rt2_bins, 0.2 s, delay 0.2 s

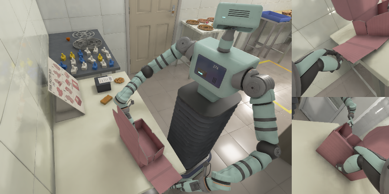R 516 -128 22, 2 11 -99, 9 99 11, 4, tips 12 40 102, 18 55 104, 4 57 104. L 481 304 14, 3 -35 -94, -96 25 -13, 0, tips 28 -66 80, 22 -92 102, 5 -34 54. Base. Camera 830 433 871, -44 -60 -67, -83 56 5

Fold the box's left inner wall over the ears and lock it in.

0 128 128 128 128 128 128 255 128 128 128 128 128 128 128 128 128 132 124 146 128 118 104 255 128 128 128 128 128 128 128 128 128 128 128 128
